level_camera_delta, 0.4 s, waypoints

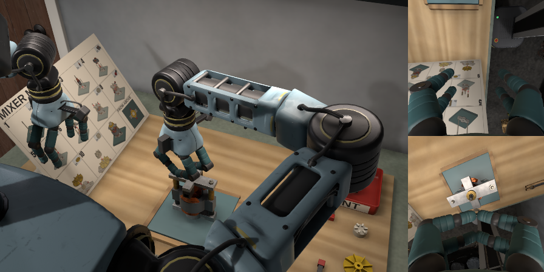R -51 588 589, 0 100 -1, 73 -1 -68, 0, tips 19 -7 108, 19 9 109, -19 5 108, -19 -6 107. L -314 565 654, 1 100 0, -39 1 -92, 74, tips 18 45 131, 19 -45 131, -19 -45 131, -19 45 131. Base. Camera 780, -1 64 77, 100 1 0

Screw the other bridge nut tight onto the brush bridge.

R462537536502512500499t500504497i500492494m500495497r500506496 L499500500500500500501t500500500i500500500m500500500 B500500500
